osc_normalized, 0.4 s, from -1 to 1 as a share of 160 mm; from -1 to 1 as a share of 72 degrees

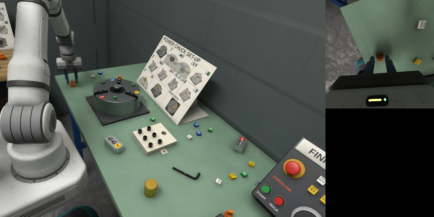R 316 469 893, 1 0 -100, 96 -27 1, 30. Base. Camera 29 -556 1474, 55 60 -58, 79 -61 12

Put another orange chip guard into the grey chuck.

[-0.001, 0.000, -0.005, 0.000, 0.000, 0.000, 0.99, 0.000, 0.000, 0.000]
